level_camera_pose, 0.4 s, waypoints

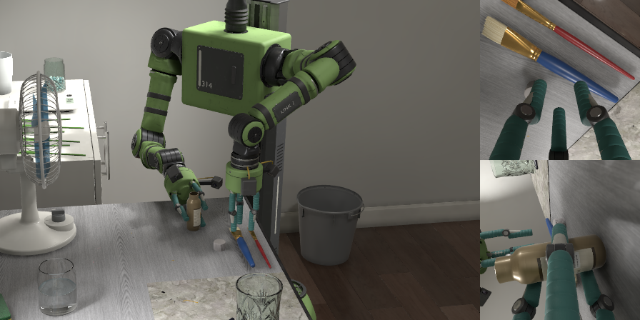R -73 857 1767, 37 24 -90, -54 84 0, 46. L 34 823 1660, -1 100 0, 95 1 -32, 33. Camera 895, 1 37 93, 100 -4 0
R482714692537524410446584500046 L509706665499600500595501468033

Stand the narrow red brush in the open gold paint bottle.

R482714692537524410446584500034 L522710663500600499569499427033
